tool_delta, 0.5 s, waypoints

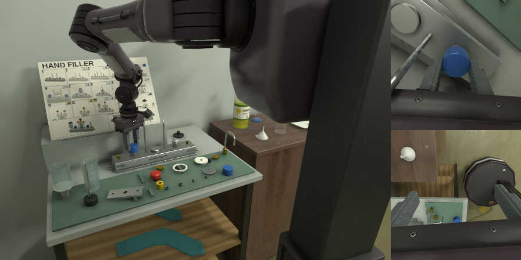R 428 169 1003, 0 100 -1, 54 -1 -84, 110. L -244 450 918, 0 100 0, -52 0 -86, 37. Camera 531, 0 39 92, 100 -1 0

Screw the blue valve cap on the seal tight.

R500500500500500499500 L501503500500500385515
